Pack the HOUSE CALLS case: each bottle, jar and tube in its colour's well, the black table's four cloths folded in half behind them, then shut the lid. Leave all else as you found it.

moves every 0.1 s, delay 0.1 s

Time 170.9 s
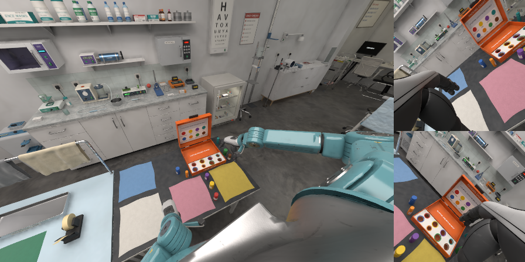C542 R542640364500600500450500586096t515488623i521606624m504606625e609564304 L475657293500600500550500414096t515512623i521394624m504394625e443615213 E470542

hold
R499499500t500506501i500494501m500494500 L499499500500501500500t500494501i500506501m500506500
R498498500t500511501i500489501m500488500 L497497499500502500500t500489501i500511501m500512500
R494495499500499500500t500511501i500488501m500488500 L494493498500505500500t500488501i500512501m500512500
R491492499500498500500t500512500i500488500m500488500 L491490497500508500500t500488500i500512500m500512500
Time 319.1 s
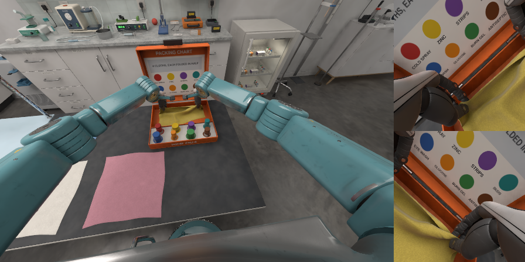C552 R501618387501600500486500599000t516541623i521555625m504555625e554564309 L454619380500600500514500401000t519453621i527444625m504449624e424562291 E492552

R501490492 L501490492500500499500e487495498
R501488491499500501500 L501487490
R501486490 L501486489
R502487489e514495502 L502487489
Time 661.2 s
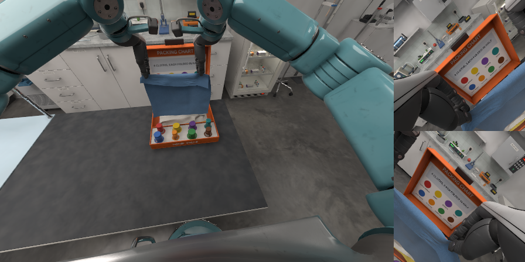C552 R503557362500600500487500599000t515537624i521550625m506548625e570533313 L457555356500600500513500401000t516467625i521454624m506456624e405531289 E492552

hold
hold
hold
hold
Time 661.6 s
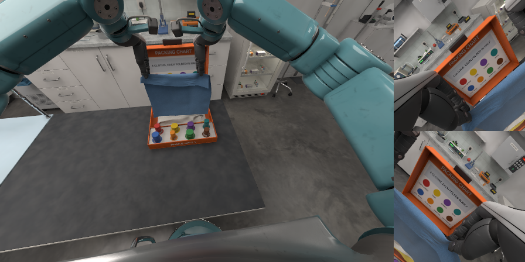C552 R503557362500600500487500599000t515537624i521550625m506548625e571533313 L457555356500600500513500401000t516467625i521454624m506456624e406531289 E492552

hold
hold
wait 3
R500501501 L500501501
R500502502 L500502501
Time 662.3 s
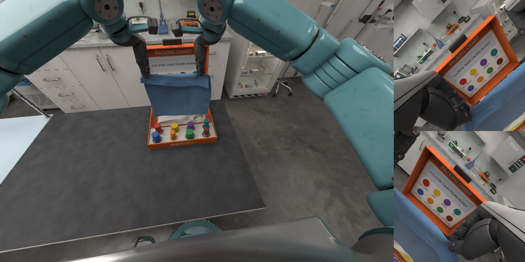C552 R503557362500600500487500599000t515537624i521550625m506548625e571533313 L457555357500600500513500401000t516467625i521454624m506456624e406531289 E492552

R500504504 L500504502
R499506506 L500507504
R499509507 L499510505500499500500
R500511508 L499512505
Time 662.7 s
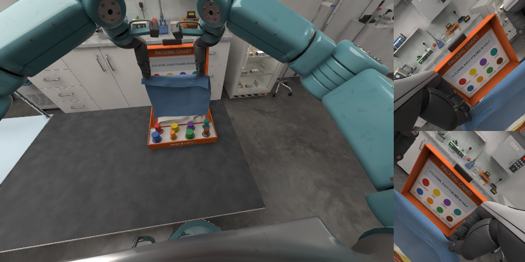C552 R502559364500600500486500599000t515537624i521550625m506548625e570534313 L457558358500600500513500401000t516467625i521454624m506456624e406531289 E492552

R500513508501499500500 L499513505
R499513507 L500513505
R499513506 L500514505
R499514505 L499514504
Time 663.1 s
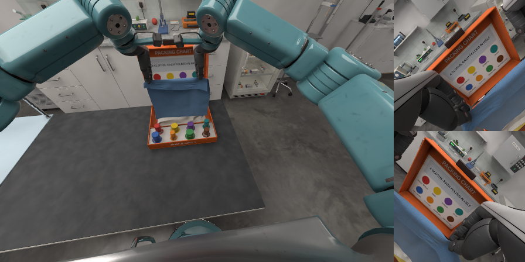C552 R502564367500600500486500599000t515537624i521550625m506548625e570537313 L457563360500600500514500401000t516467625i521454624m506456624e406534289 E492552

R500515504 L499514503
R500514503 L500515501
R500514502 L500516501
R500514501 L500515501
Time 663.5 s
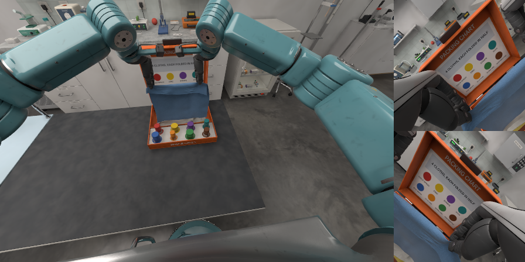C552 R502570368500600500486500599000t515537624i521550625m506548625e570540313 L456569361500600500514500401000t516467625i521454624m506456624e406538289 E492552

R500513503 L499513503501500500500
R499511505501500501500 L499512505
R499510508 L498510509501499500500
R499510510502500500500 L498510511502500500500
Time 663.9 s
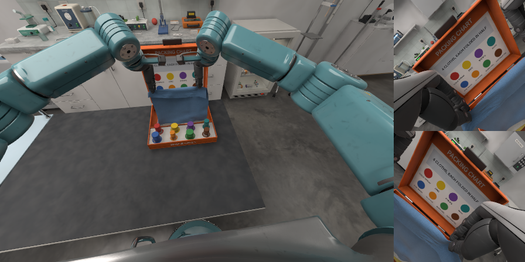C552 R502575370499600501486499599000t515537624i521550625m506548625e570543313 L456575363500600501514501401000t516467625i521454624m506456624e406541289 E492552

R499509510502500500500 L499510512502500500500
R498508510502500500500 L498509511502500500500
R499508510503500500500 L499509511503500501500
R499509509503500501500 L498510510503500501500
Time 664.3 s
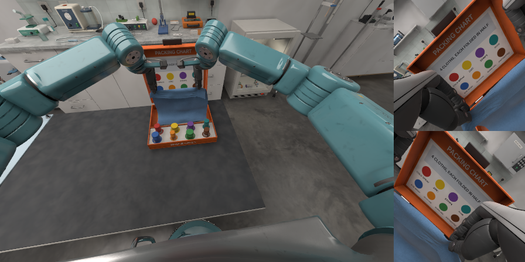C552 R501579375500600504486496599000t515537624i521550625m506548625e568545313 L455579368500600503514503401000t516467625i521454624m506456624e408543290 E492552

R499510508503500501500 L499511509503500500500e501503500
R498511508503500500500 L499511508503500500500
R498512507503500500500 L499511508504500500500
R499512506503500501500 L499513507503500500500
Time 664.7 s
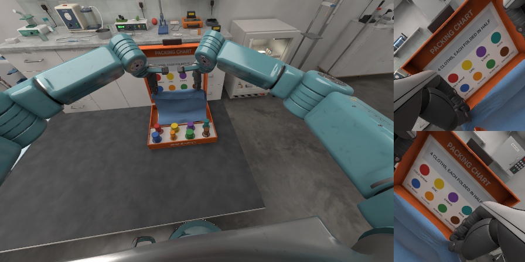C552 R500584378499600508486492599000t515537624i521550625m506548625e567547313 L455583372499600508514508401000t516467625i521454624m506456624e409545290 E492552

R500513506503500501500e502505499 L499513507503500501500
R500513507503500500500e500504499 L499514507503500501500
R499512507503500500500e499505499 L499513507504500500500
R498512507503500501500 L498513507504500500500
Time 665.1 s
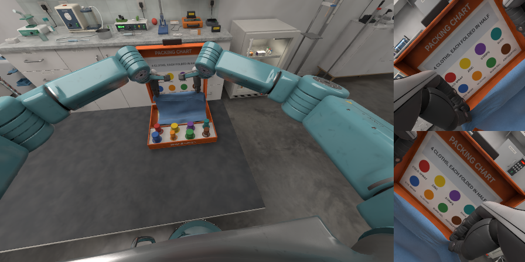C552 R500589381498599512486488598000t515537624i521550625m506548625e567550312 L454589375498599512514512402000t516467625i521454624m506456624e410548290 E492552

R499512507504500501500 L498513508503500501500
R499512508504500501500 L499511509503500501500
R499511509504500500500 L499511509504500500500
R499510510504500500500 L499511510504500500500
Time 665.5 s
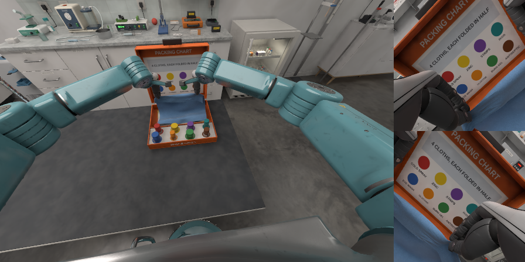C552 R500594385497598517486483597000t515537624i521550625m506548625e566553312 L454594379497599517514517402000t516467625i521454624m506456624e411551290 E492552

R498511510503500501500 L498511510504500501500
R499511510503500501500 L499510510504500501500
R499511508504500501500 L499511509503500500500
R499511506 L499511507503500500500
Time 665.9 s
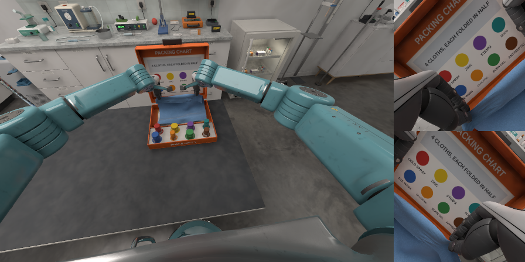C552 R499598389497598522486478597000t515537624i521550625m506548625e564555312 L453599383497597522514522404000t516467625i521454624m506456624e413554290 E492552

R499511504502500500500 L499510505
R500509503 L499509503
R500507502 L500506502
R500504501 L500504501
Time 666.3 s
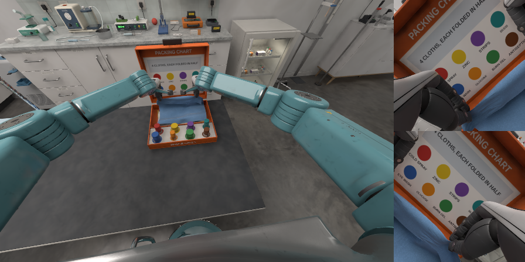C552 R499603391496597524486475596000t515537624i521550625m506548625e563558311 L453603385497597524514524404000t516467625i521454624m506456624e415556290 E492552

hold
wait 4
L499499500
hold
hold
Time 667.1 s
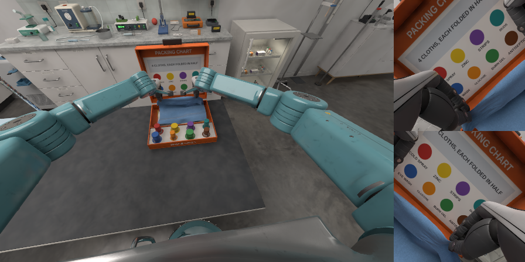C552 R499603391496597524486475596000t515537624i521550625m506548625e562558311 L453603385497597524514524404000t516467625i521454624m506456624e415557290 E492552

hold
R500501499499500500500 L500500499499500500500
R501501498498500500500 L500501498
R501501496497500499500 L501501496497500500500
R502501494496500499500 L501502494496500499500
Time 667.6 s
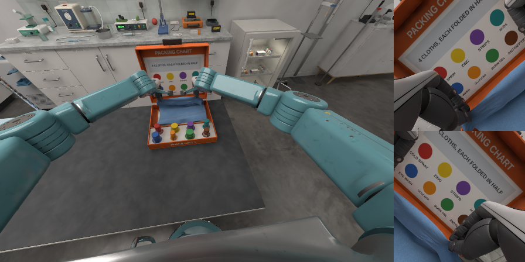C552 R499604390496597523486477596000t515537624i521550625m506548625e562558311 L453603385497597523514524404000t516467625i521454624m506456624e415557290 E492552

R502502492494500499500 L502502493494500499500
R502503492493501499500 L502503492493500499500e500494502
R502503492493501499500 L502503492493500499500
R502503492493500499500 L502503491492500499500
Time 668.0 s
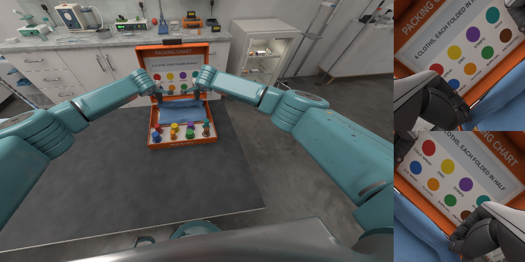C552 R500604387498599515486485598000t515537624i521550625m506548625e563558311 L454604382498599516514516402000t516467625i521454624m506456624e415555291 E492552

R503502492492500499500 L502503492492500499500
R502503492492500499500e498494501 L502503492492500499500
R502503492492500498500 L502504492492500499500
R502503492492500498500 L502504492493500499500
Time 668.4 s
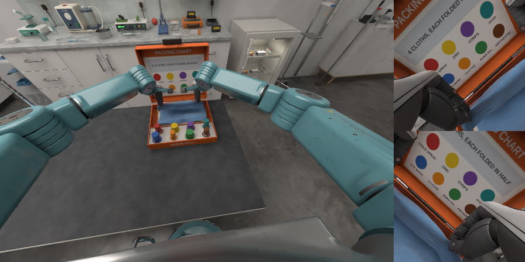C552 R500606383499600504486496599000t515537624i521550625m506548625e562556311 L454606378499600504514504401000t516467625i521454624m506456624e416554291 E492552

R502504492492500499500 L502505492493500499500
R501504493493500499500 L502504493492500499500
R501504493494500499500 L501503494493500499500
R501503495495500500500 L501503495495500499500
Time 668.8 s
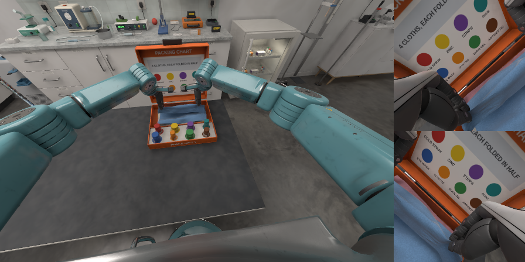C552 R501607380501600493486507599000t515537624i521550625m506548625e561556312 L455608374501600493514493401000t516467625i521454624m506457624e418554292 E492552

R501502496496500500500 L501503496497500500500
R500501498 L500502498498500500500
R500501499
hold
